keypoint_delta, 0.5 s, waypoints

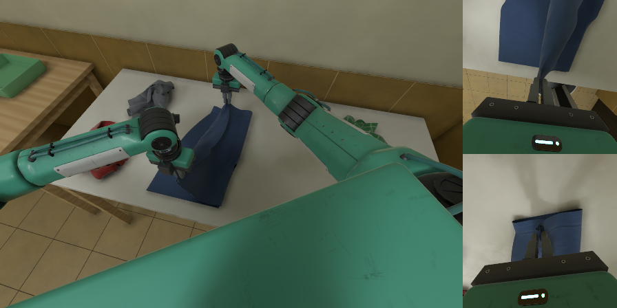R -17 634 690, -1 100 0, 97 0 -24, 8. L -155 544 278, 0 100 1, 97 0 -24, 5. Base. Head -20 57. Camera 1523, 0 84 54, 100 0 0

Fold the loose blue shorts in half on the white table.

R490514502505500501496500504 L453534513494501501503501499 B500500500 E500500
